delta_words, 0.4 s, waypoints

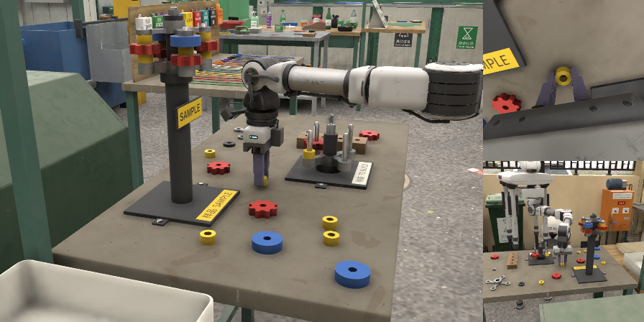R 42 395 1033, 1 100 0, 32 0 95, 26. Base. Camera 1265, 0 33 94, 100 0 0

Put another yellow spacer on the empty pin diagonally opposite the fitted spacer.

R right 13 up 78 away 11 tipaway 0 close 10 B500500500
